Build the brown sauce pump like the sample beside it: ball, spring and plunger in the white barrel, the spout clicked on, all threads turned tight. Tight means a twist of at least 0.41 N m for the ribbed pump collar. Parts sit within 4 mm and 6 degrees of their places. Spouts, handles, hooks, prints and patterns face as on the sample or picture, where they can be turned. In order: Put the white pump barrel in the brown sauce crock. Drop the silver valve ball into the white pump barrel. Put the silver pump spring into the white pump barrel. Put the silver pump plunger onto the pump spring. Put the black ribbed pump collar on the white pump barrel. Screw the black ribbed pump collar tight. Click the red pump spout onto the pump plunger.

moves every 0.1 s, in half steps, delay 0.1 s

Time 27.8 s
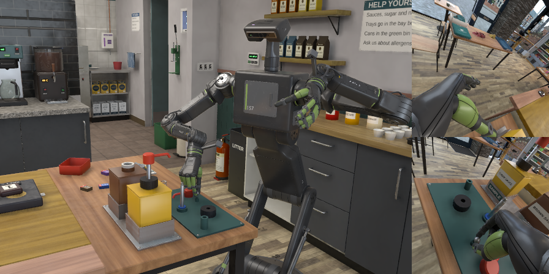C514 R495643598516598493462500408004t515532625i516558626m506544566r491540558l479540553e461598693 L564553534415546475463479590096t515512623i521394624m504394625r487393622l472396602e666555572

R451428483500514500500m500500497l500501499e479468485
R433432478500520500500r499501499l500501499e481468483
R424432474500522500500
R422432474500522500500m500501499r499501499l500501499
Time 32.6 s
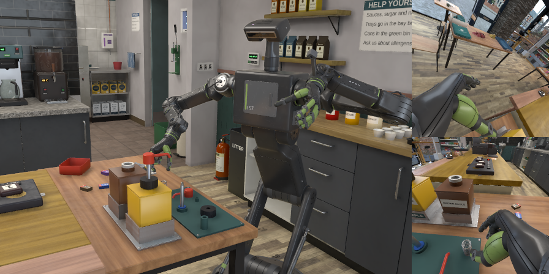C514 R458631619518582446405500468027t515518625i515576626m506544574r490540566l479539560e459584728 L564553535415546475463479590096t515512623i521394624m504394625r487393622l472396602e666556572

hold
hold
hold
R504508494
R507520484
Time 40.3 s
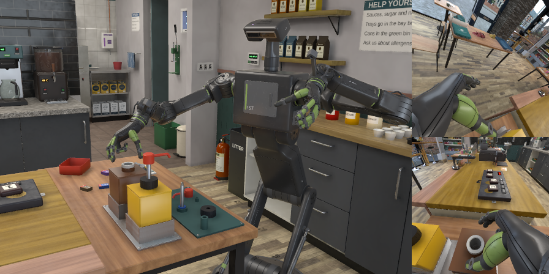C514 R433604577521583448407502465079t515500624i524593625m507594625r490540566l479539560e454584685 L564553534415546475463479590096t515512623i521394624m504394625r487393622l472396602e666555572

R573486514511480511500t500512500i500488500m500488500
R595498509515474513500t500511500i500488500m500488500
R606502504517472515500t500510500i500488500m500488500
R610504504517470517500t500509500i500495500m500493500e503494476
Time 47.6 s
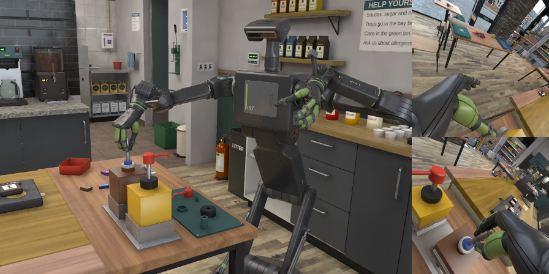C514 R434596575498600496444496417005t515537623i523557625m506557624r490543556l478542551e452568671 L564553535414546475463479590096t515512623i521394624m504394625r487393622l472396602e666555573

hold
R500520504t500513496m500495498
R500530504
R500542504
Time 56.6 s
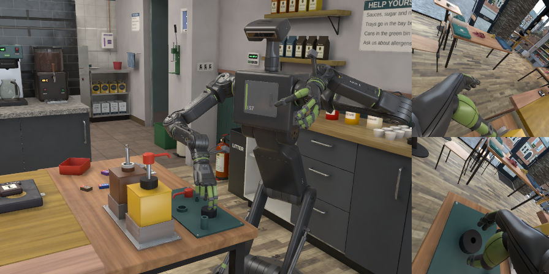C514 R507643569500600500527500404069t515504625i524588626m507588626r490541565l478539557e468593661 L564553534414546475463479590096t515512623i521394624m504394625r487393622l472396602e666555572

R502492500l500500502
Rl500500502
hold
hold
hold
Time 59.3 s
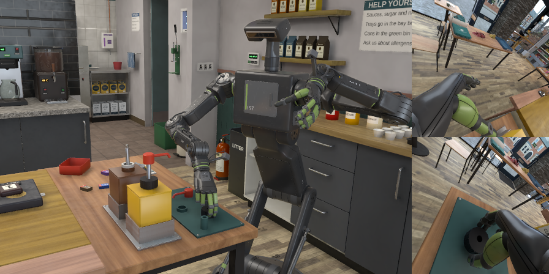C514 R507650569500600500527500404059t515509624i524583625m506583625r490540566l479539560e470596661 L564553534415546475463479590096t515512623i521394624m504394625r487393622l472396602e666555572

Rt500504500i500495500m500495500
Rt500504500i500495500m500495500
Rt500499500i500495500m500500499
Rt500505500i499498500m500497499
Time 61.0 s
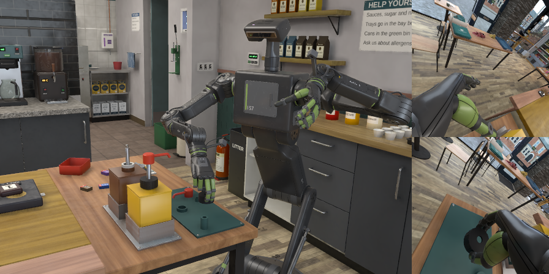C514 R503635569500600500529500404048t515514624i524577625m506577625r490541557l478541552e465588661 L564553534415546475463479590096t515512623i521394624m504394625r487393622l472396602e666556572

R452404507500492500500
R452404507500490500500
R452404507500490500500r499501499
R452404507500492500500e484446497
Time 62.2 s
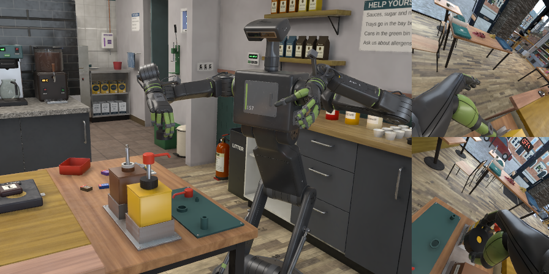C514 R461580572500600500550500414048t515514624i524577625m506577625r489542556l478542551e455557661 L564553534415546475463479590096t515512623i521394624m504394625r487393622l472396602e666555573

R400514512500492502500
R410522511500492502500
R422528508500492502500
R444522507
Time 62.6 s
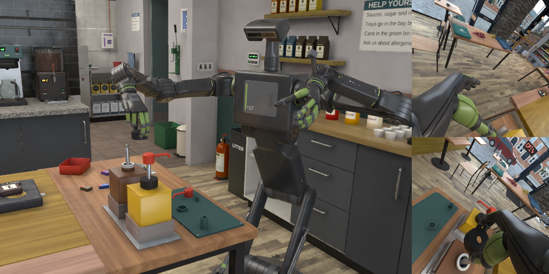C514 R443582574501600500556499417048t515514624i524577625m506577625r489542556l478542551e458554656 L564553534415546475463479590096t515512623i521394624m504394625r487393622l472396602e666555573

R466514508500498502500
R482506507
hold
hold
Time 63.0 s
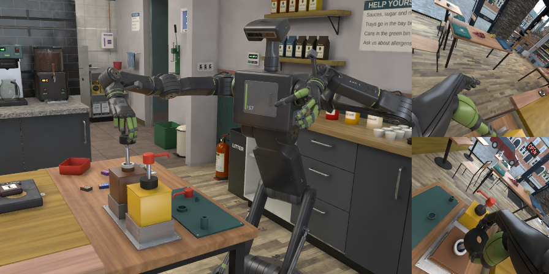C514 R434586574500600500558500418048t515514624i524577625m506577625r489542556l478542551e462549649 L564553534415546475463479590096t515512623i521394624m504394625r487393622l472396602e666555573

hold
R500498504500500500500
R502500504
R502510502
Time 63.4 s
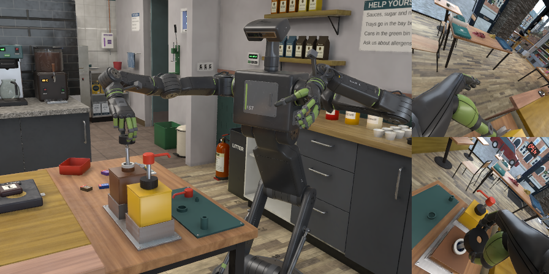C514 R433586574500600500558500418048t515514624i524577625m506577625r489542556l478542551e463548649 L564553534415546475463479590096t515512623i521394624m504394625r487393622l472396602e666555573

R500524502
R500534502
R502540504
R502540506
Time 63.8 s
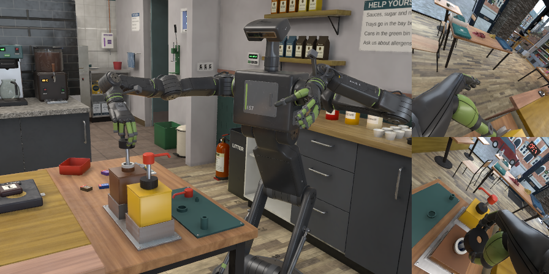C514 R433591574500600500558500418048t515514624i524577625m506577625r489542556l478542551e463550648 L564553534415546475463479590096t515512623i521394624m504394625r487393622l472396602e666555573

R500538506
R500540508
R502544508
R500538508
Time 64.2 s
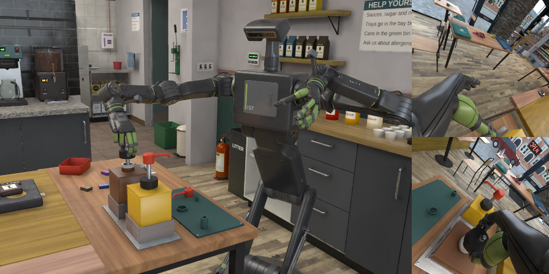C514 R433602574500600500558500418048t515514624i524577625m506577625r489542556l478542551e462559651 L564553534415546475463479590096t515512623i521394624m504394625r487393622l472396602e666555573

R500528506
R502522504
R502520504
R502510504
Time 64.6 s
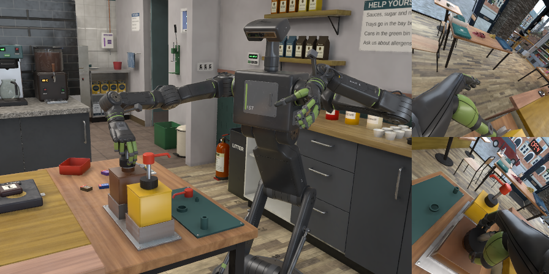C514 R434608574500600500558500418048t515514624i524577625m506577625r489542556l478542551e462561651 L564553534415546475463479590096t515512623i521394624m504394625r487393622l472396602e666555573

hold
hold
R498504504500514500500
R498502504500530500500e469528552
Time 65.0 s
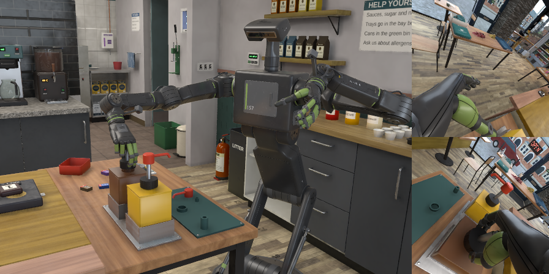C514 R434609574500600500558500418048t515514624i524577625m506577625r489542556l478542551e462561651 L564553534415546475463479590096t515512623i521394624m504394625r487393622l472396602e666555573

R498502506500548500500
R498502506500562498500
R498502506500572498500
R500502506500578498500
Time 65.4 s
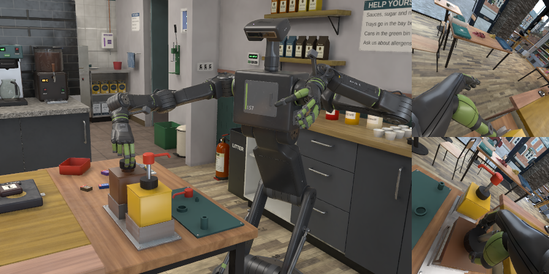C514 R434609574500600500528500404048t515514624i524577625m506577625r489542556l478542551e455568664 L564553534414546475463479590096t515512623i521394624m504394625r487393622l472396602e666555573

R500502506500580498500
R500502504500584498500
R500502504500586500500
R500502506500588500500
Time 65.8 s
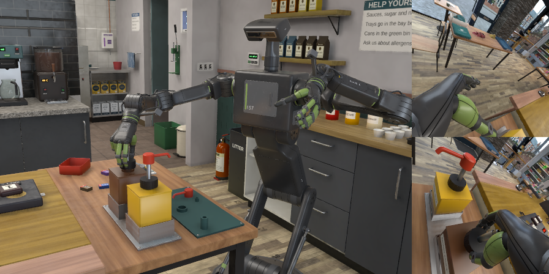C514 R434609574500600500461500408048t514514624i524577625m506577625r489542556l478542551e452569672 L564553534415546475463479590096t515512623i521394624m504394625r487393622l472396602e666555573

R500502504500592498500
R500504504500596498500
R502504504502596500500
R502504504502596500500
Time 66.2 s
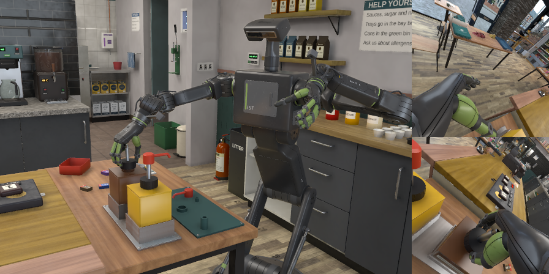C514 R433609575501600499416500446048t514514624i524577625m506577625r489542556l478542551e455570665 L564553534415546475463479590096t515512623i521394624m504394625r487393622l472396602e666555573

R502504504502596498500t505530493m499484495r500501500
R502504504500592498500e557484415
R502504504500588500500
R502504504502576500500
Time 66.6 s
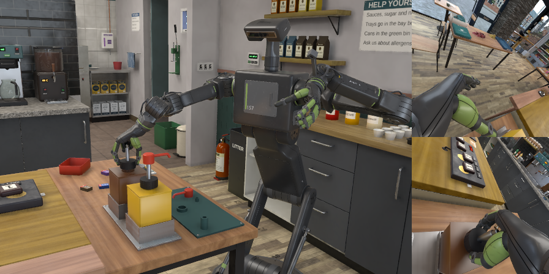C514 R433609575500600499401500514048t515514624i524577625m506577625r490543556l478542551e465568648 L564553534415546475463479590096t515512623i521394624m504394625r487393622l472396602e666555572

R502506504502560498500t504529494i498486497m500486496
R502506504500536498500t501514498i499493499m500493498
R502504504500512500500t500499500i500501500m500500501
R502504504500494500500t500497500i500502500m500502500
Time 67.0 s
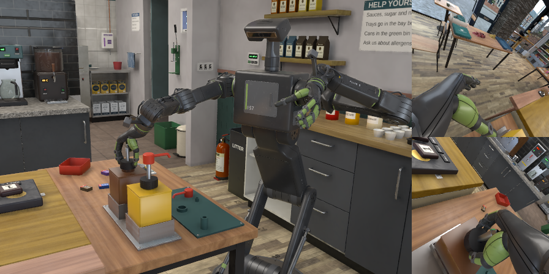C514 R433609575500600500417500555049t515513624i524577625m505577625r490543556l478542551e479561634 L564553534415546475463479590096t515512623i521394624m504394625r487393622l472396602e666556572

R502504504500484500500t500496500i500504500m500504500
R500502504500464500500t500493500i500508500m500508500r500498502l500499502
R498496504500440500500t500496500m501507500r500498504e435522564
R500496506500426500500t500499500i500503500m501503500r500497504l501498505
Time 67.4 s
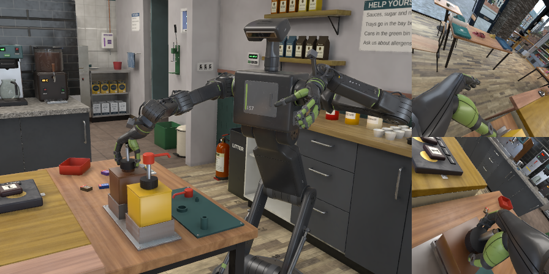C514 R433610574499600500407499537062t515507624i524584625m505584625r490542557l478541552e469566644 L564553534415546475463479590096t515512623i521394624m504394625r487393622l472396602e666555572

R500496504498414500500r500499506l500499504
R500496502498402500500t500501500l500500503
R500494502500398500500t500501500r500501503l500500502
R500494502500396500500r500500502l501500502e460500576
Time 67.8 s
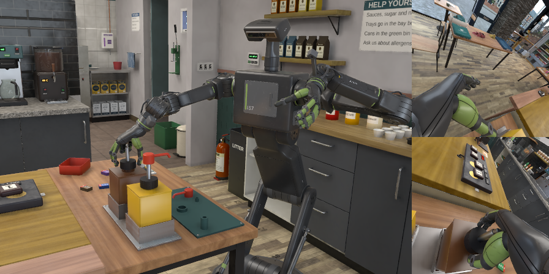C514 R434610575499600500405500469063t515508624i524586625m506586625r490540564l478540557e457570662 L564553535414546475463479590096t515512623i521394624m504394625r487393622l472396602e666555573

R500494502498398498500r500500502
R498494502498402500500
R498494500498406500500l500499501e487488527
R498494500498412500500
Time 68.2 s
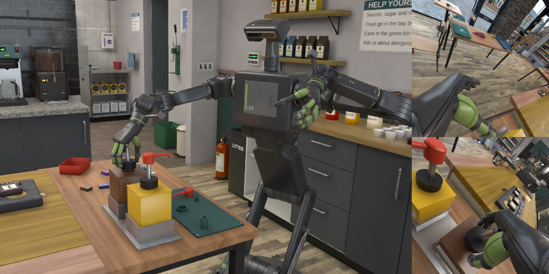C514 R434610575500600501445501416063t515508624i524586625m506586625r490540566l478540559e453570671 L564553535415546475463479590096t515512623i521394624m504394625r487393622l472396602e666555572

R496494500498418500500
R498496502498418500500l501500500
R500496502500418500500t500504500i500496500m500497500
R502496502500430500500t500505500i500495500m500495500
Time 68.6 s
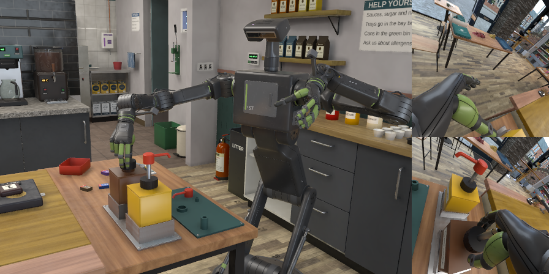C514 R433609575500600501515500401063t515508624i524585625m506585625r490540566l479539559e454567666 L564553534415546475463479590096t515512623i521394624m504394625r487393622l472396602e666555572

R504498500498448500500t500505500i500495500m500495500
R502498502498472502500t500505500i500495500m500495500
Rt500504500i500495500m500495500
R498496506500508500500t500499500i499500500m500495500
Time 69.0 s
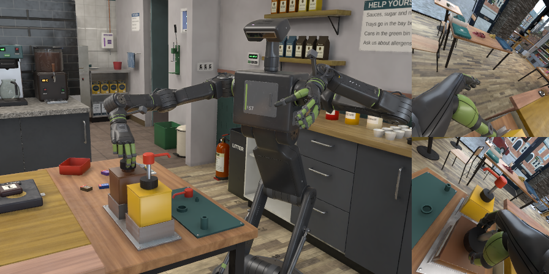C514 R434609574500600500545500411053t515513624i524580625m506580625r490540566l479539559e457565659 L564553534415546475463479590096t515512623i521394624m504394625r487393622l472396602e666555572

R498498506500524500500t500504500i499498500m500499500
R498498504500548500500t501515498i499492499m500494498r500500498l500500498
R498498504500572500500t502526495i499487498m500489497r500500497
R500498504500582498500t502529494i499485498m499487497r500500497l501500497
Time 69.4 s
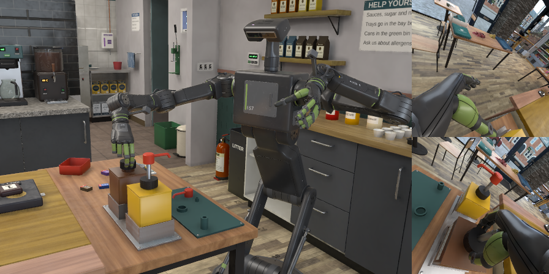C514 R434609575500600500527500404050t515514624i523579625m506578625r490540565l479539559e455568665 L564553534414546475463479590096t515512623i521394624m504394625r487393622l472396602e666555573

R500496504498584498500t503530493i499483497m499485496r500500497
R500496502500584498500r500500497l501501498
R500496502500586498500r500500497l500500498
R502498502500590500500r500500497l500500498
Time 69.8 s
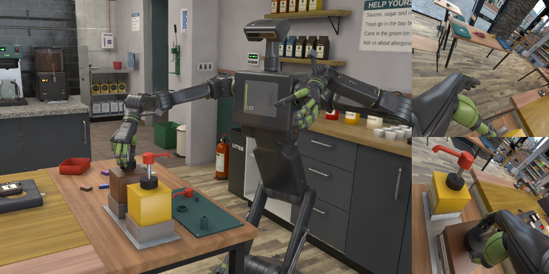C514 R434609575500600501458501409048t514515624i524578625m506578625r490540561l479540555e452569672 L564553534415546475463479590096t515512623i521394624m504394625r487393622l472396602e666555573

R502498502500594500500
R500498502500598498500r500501497l500501498
R500498502500600498500
R500498502500602500500e547488415
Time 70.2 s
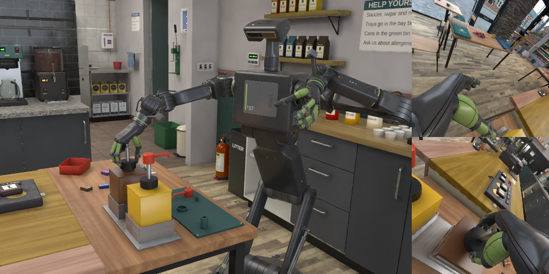C514 R433609575500600500413500451048t514515624i524578625m506577625r490540558l479540553e455569664 L564553535415546475463479590096t515512623i521394624m504394625r487393622l472396602e666555572

R500500502500600500500r500501499l500501499
R502500502500596500500
R502500504502582498500
R502500504502560498500t506530493r500501499l500501499
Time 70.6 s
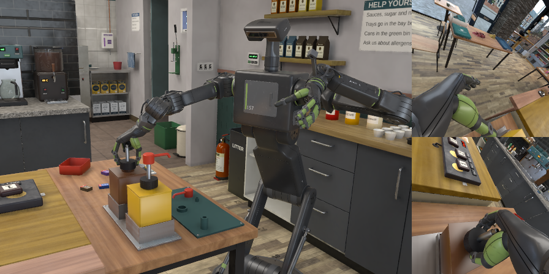C514 R433609575499600499405499531048t513515624i524578625m506577625r490542557l478541552e471565642 L564553534415546475463479590096t515512623i521394624m504394625r487393622l472396602e666555573

R500500504500536500500
hold
R500500504500502498500
hold
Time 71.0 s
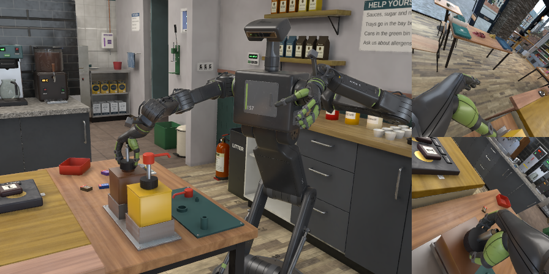C514 R433609575499600500414499551048t514515624i524578625m506577625r490542556l478542551e476563637 L564553534415546475463479590096t515512623i521394624m504394625r487393622l472396602e666555572

hold
R500500504500496500500t504527494i498486498m500488497
R500500504500492500500t502513498i499494499m500494499
R500500504500488500500t500499500i500501500m500501500
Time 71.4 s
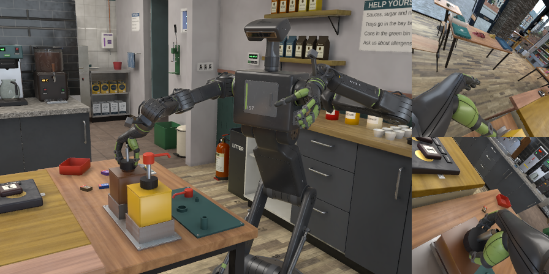C514 R433609575500600500413500550048t515515624i524578625m506577625r490542556l478542551e476563637 L564553534414546475463479590096t515512623i521394624m504394625r487393622l472396602e666555572

R500500502500476500500t499497500i501502500m500503500
R500498502498450500500t499496500i501504500m500504500e449516549
R498498502498426500500t499493500i500507500m500508500r500498502l500499501
R498496504500410500500t500495500i499505500m500508500r500498506l501497503
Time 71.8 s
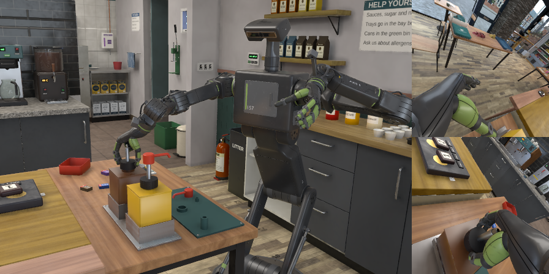C514 R434609574499600500405499530055t515511624i525581625m506580625r490542556l478542551e469565644 L564554534415546475463479590096t515512623i521394624m504394625r487393622l472396602e666555572

R500496504500402500500t500498500i499502500m500503500l501498506
R500496504498400500500t500501500l500499504e451504583
R500496504498400500500r500500502l500500502
R500496502498402500500r500500502l500500502
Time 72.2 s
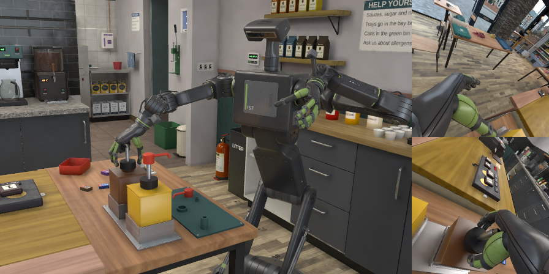C514 R434610575500600500409500459064t515507624i524586625m506586625r490540562l478540556e456568662 L564553535414546475463479590096t515512623i521394624m504394625r487393622l472396602e666555573

R498496502498404500500r500500502
R496496502498408500500r500500502e487492527
R498496500498416500500r500500502l500500502
R498496500498420500500r500500502
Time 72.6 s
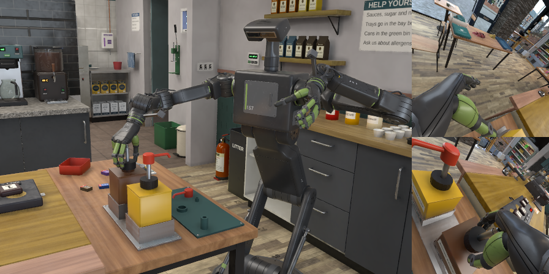C514 R434609575500600500467500406063t515508624i524586625m506586625r490540564l478540558e452568673 L564553534415546475463479590096t515512623i521394624m504394625r487393622l472396602e666555573

R500498502500420500500l501500501
R500498502500418502500t500501500i500499500m500499500
R500498502498428500500t500505500i500495500m500495500
R502498502498446500500
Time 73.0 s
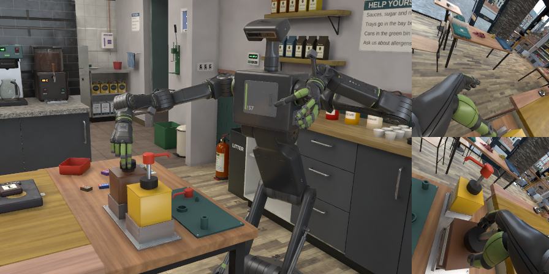C514 R433609575500600501520500402063t515508624i524585625m506586625r490540566l479540559e454567667 L564553535415546475463479590096t515512623i521394624m504394625r487393622l472396602e666555573

R502498502500466502500t500505500i500495500m500495500
Rt500504500i500495500m500495500
R500498504500506500500t500504500i500495500m500495500
R498498506500522500500t499500500i500499500m501500500
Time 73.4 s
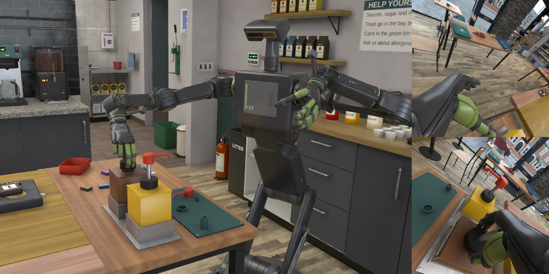C514 R434609574500600500546500411052t515513625i524580625m506579625r490540566l479540559e458565658 L564553534415546475463479590096t515512623i521394624m504394625r487393622l472396602e666555573

R498498506500544500500t501512499i500495500m500496499r500500499l500500499
R498498506500566500500t503523496i499490498m500490497r500500497l500500497e473508560
R498498504500580500500t503529493i498485497m499486496
R500498504500582500500t503527494r500500497l501500498e488504535
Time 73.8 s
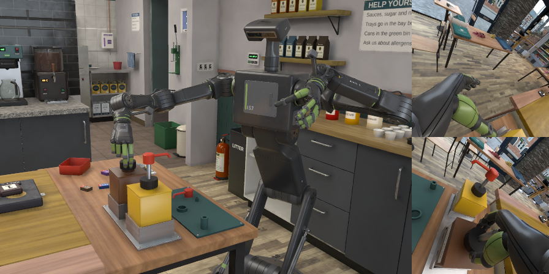C514 R434609575500600500515500401049t515515624i524579626m506579625r490540565l479540558e453567668 L564553534415546475463479590096t515512623i521394624m504394625r487393622l472396602e666555573

R500496502498584498500t503528493i498483497m500484496r500500497l501500498
R500496502498586498500l500500498
R500496502500590498500r500500497l500500498
R500498502500594498500
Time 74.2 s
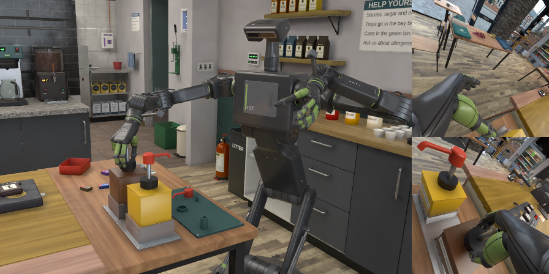C514 R434610575500600500446500416048t515516624i524579625m506578625r491540561l479540555e452568671 L564553534415546475463479590096t515512623i521394624m504394625r487393622l472396602e666555572

R500498502500598500500r500500497l500501498
R500498502500600500500
R500498502500600500500
R500498502500598498500r499501499l500501498e555486411
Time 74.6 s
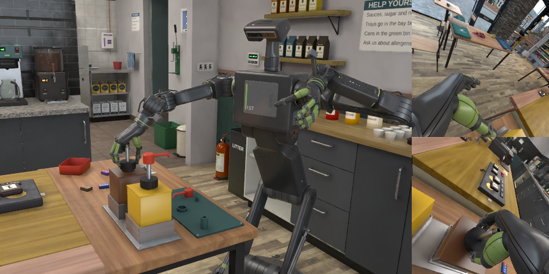C514 R433610575500600500406500465048t515515624i524578625m506578625r491540558l479541553e457568661 L564553534415546475463479590096t515512623i521394624m504394625r487393622l472396602e666555572

R500500502500598498500
R502500504500584500500
R502500504500564500500t505531493i498486498m499487497r500502499
R502500504500540498500
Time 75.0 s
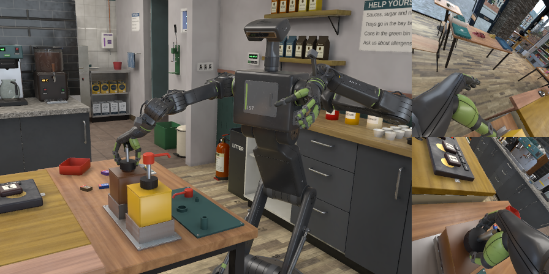C514 R433609575499600500408499540048t514514624i524577625m506577625r490541557l478542551e473564639 L564553534415546475463479590096t515512623i521394624m504394625r487393622l472396602e666555572

R502500504500518498500
R500500504
hold
hold
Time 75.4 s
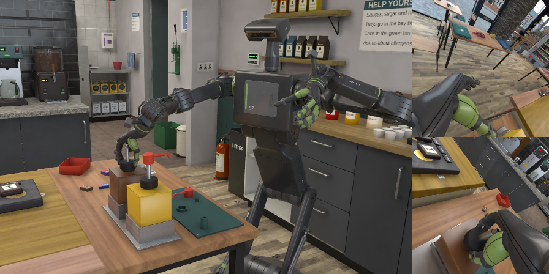C514 R433609575500600500414500551048t516515624i524578625m505577625r490542556l478542551e476562636 L564553535415546475463479590096t515512623i521394624m504394625r487393622l472396602e666555572

hold
R500500504500496500500t503523496i498488499m500489498
R500500504500492500500t501508499i499496499m500496499
R500500504500488500500t500499500i500501500m500501500
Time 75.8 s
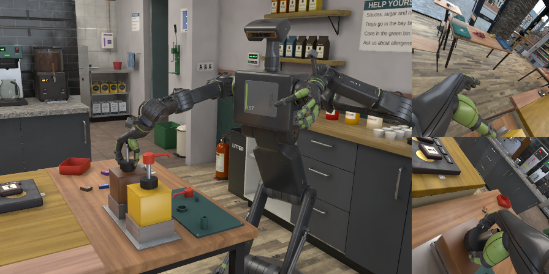C514 R434609575499600500413499549049t516515624i524579626m505578625r490542556l478542551e476562637 L564553534414546475463479590096t515512623i521394624m504394625r487393622l472396602e666555572

R500500504500476500500t499497500i501503500m500503500
R498498502498450500500t499495500i501505500m500505500e447512553
R498498502498424500500t499493500i500507500m501508500r500500503l500499504
R498498506500410500500t499496500i500504500m501506500r500499504l500499503
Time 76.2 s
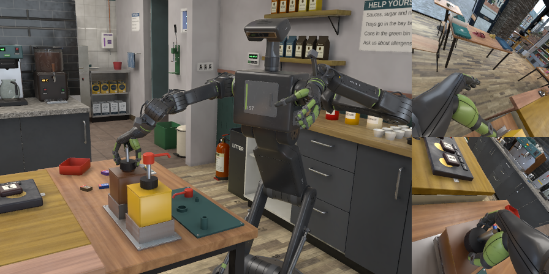C514 R433610574499600500401499514060t516509624i524585625m505584625r490542557l478541552e465566649 L564554534415546475463479590096t515512623i521394624m504394625r487393622l472396602e666555572

R500496504500404500500i499501500m501502500r500498507l500498505
R500496502500400500500t499501500l500500503
R500496502498400500500r500501503l500500503
R498496502498400500500t500501500r500500502e471500562
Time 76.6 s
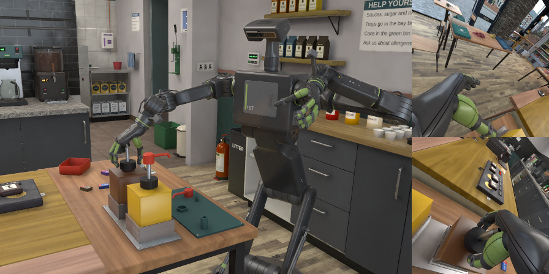C514 R434610575500600501413500451063t515508624i523586625m506586625r490541563l478540556e456568662 L564553535414546475463479590096t515512623i521394624m504394625r487393622l472396602e666555573

R498496502498404500500r500500502l500500502
R496494502498408500500e486486529
R496496502498414500500r500499501l501500501
R496494502498420500500l501499501
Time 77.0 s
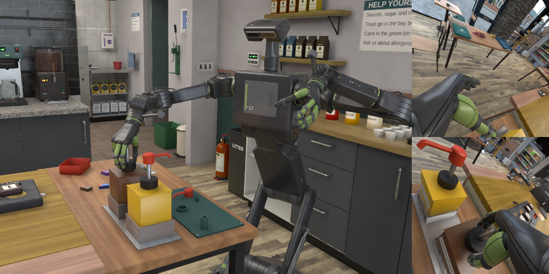C514 R434610575500600501475501403063t515508624i523586625m506586625r490541566l478540559e451567673 L564553535415546475463479590096t515512623i521394624m504394625r487393622l472396602e666556572

R500496500500420500500
R500498500500420500500t500501500i500499500m500499500
R500498500498430500500t500505500i500495500m500495500
R502498502498446502500
